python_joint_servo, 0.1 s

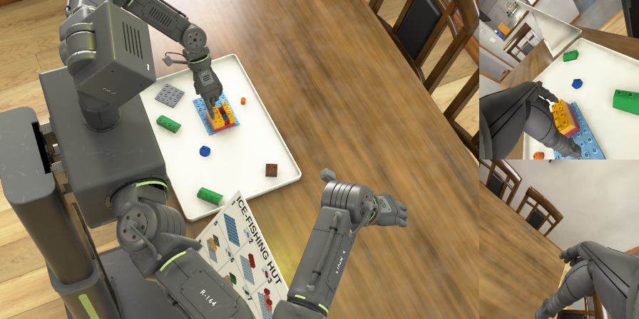R joints 123 74 -112 121 75 -69 50, 490 -296 1196, 0 0 -100, 100 0 0, 81, tips 13 -10 103, 18 89 104, 3 90 105, -11 90 102, -24 88 86. L joints 33 73 -76 99 113 -38 -85, 349 299 838, 1 0 -100, -13 99 0, 54, tips 12 5 104, 13 -85 105, 5 -37 59, -9 -34 52, -18 -34 47. Torso joints 835. Base. Camera 21 -676 2377, 20 44 -88, 93 -36 3
right.servo_j([2.146, 1.292, -1.949, 2.116, 1.311, -1.204, 0.877])
right.gripper.move(0.081)
right.move_thumb(0.013, -0.010, 0.103)
right.move_index(0.018, 0.089, 0.104)
right.move_middle(0.003, 0.090, 0.105)
right.move_ring(-0.011, 0.090, 0.102)
right.move_little(-0.024, 0.088, 0.086)
left.servo_j([0.578, 1.268, -1.324, 1.723, 1.965, -0.660, -1.487])
left.gripper.move(0.054)
left.move_thumb(0.012, 0.005, 0.104)
left.move_index(0.013, -0.085, 0.105)
left.move_middle(0.005, -0.037, 0.059)
left.move_ring(-0.009, -0.034, 0.052)
left.move_little(-0.018, -0.034, 0.047)
torso.move(0.835)
base.move(0.000, 0.000, 0.000)

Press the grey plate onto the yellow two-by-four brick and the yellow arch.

right.servo_j([2.145, 1.291, -1.949, 2.115, 1.310, -1.203, 0.877])
left.servo_j([0.467, 1.384, -1.309, 1.764, 2.107, -0.504, -1.529])
left.gripper.move(0.053)
left.move_thumb(0.012, 0.006, 0.104)
left.move_index(0.013, -0.084, 0.105)
left.move_middle(0.005, -0.036, 0.062)
left.move_ring(-0.009, -0.034, 0.054)
